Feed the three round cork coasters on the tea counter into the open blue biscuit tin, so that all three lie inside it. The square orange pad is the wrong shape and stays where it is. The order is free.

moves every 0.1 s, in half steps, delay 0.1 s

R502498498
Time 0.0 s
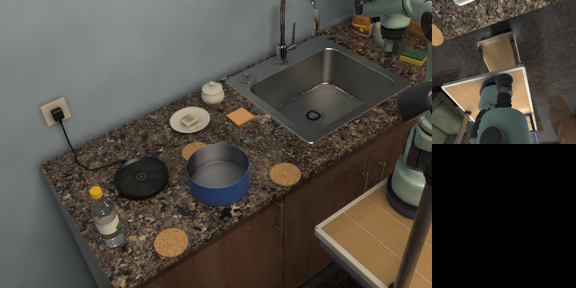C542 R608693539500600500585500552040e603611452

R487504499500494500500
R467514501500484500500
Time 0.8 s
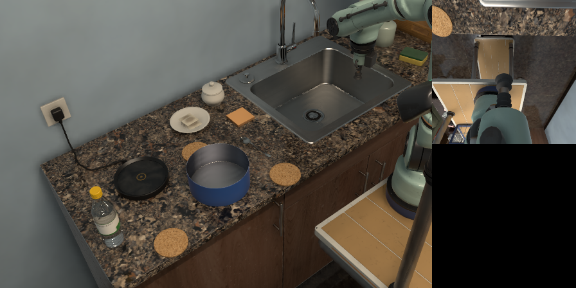C542 R584705539500600500560499580040e608609461

R425538485500464502500
R426538480500464502500
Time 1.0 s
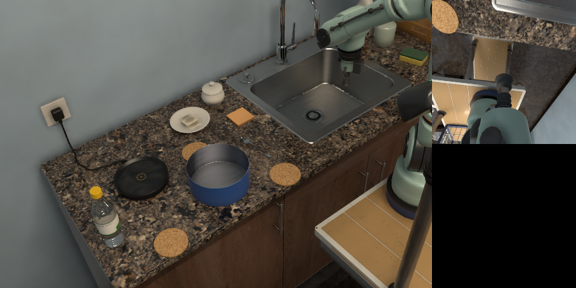C542 R575710538500600500548500588040e610608467

R427538478500464502500
R429540475500464502500
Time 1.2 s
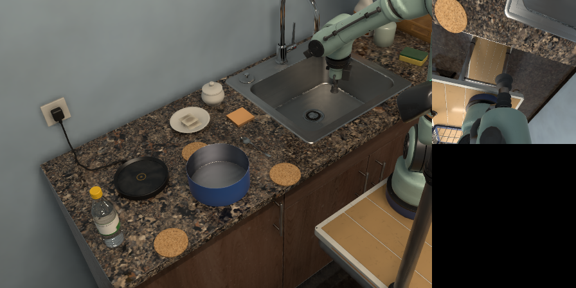C542 R565715535500600500532500595040e612608475

R430540473500464502500
R432542471500464502500
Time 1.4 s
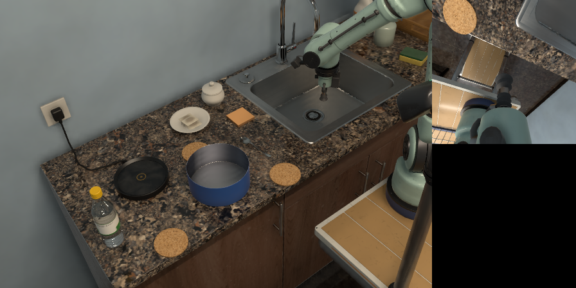C542 R559719533500600500522500598040e613609483

R435544468500464502500
R437546465500464502500e464516558
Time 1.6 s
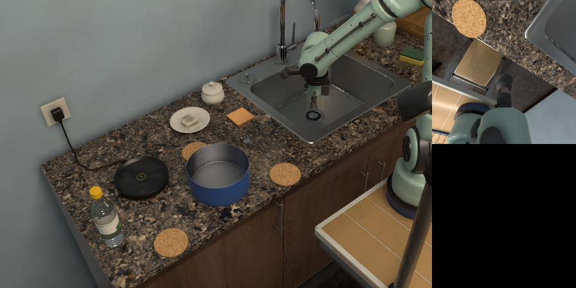C542 R552724530499600500508500600040e612611492

R440550462502464500500e445516539
R444552460502464500500e437518529
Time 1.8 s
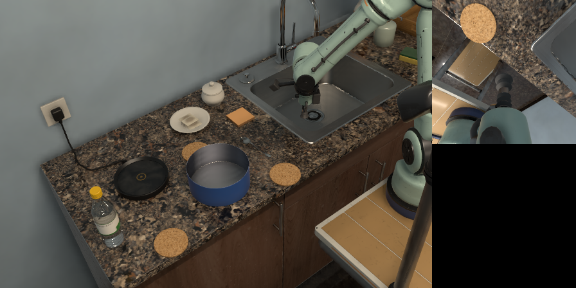C542 R545729526500600501494499600040e605613497

R450556460500464502500e433520522
R454558461500464502500e427522513
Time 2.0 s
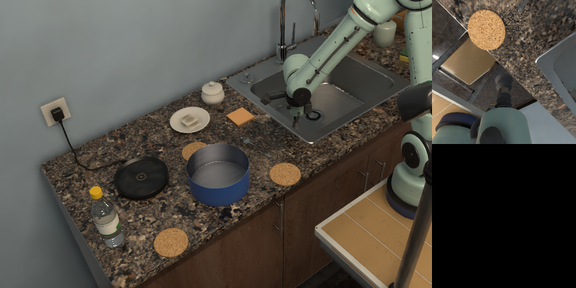C542 R538738521499600501477499597040e598615500

R462564461500464500500e423524503
R473568463500464502500e419526496
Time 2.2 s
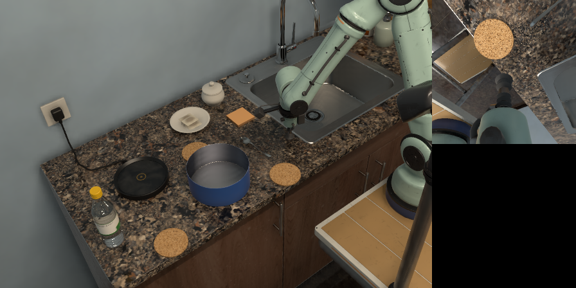C542 R534743518500600500467500594040e589618501

R487564468500472502500e427524488
R501556477500482500500e439520485
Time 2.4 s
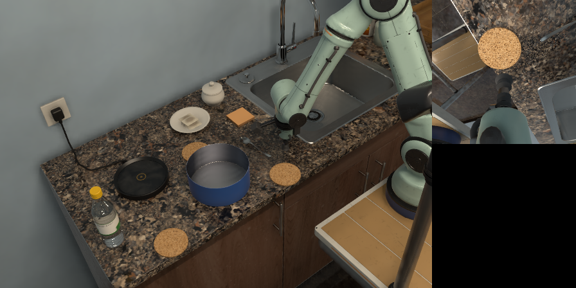C542 R532751514499600500456499590040e581621500

R505536487
R505514495500498502500
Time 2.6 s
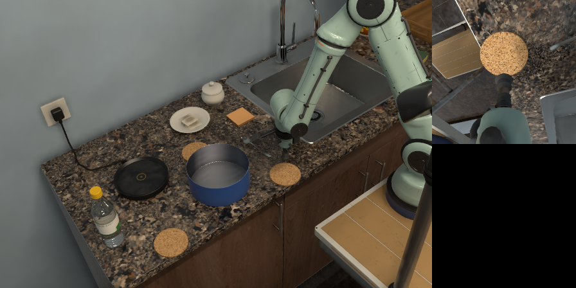C542 R533756513499600500453500588040e576623499

hold
hold
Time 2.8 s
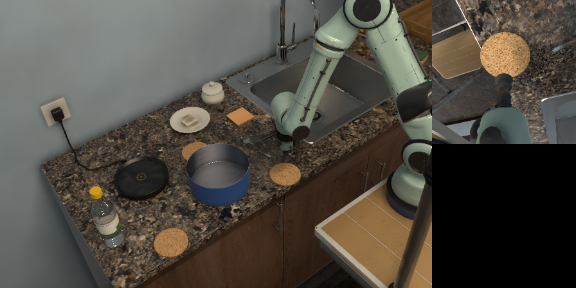C542 R533756513499600500453499588040e576623499

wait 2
R502496498
hold
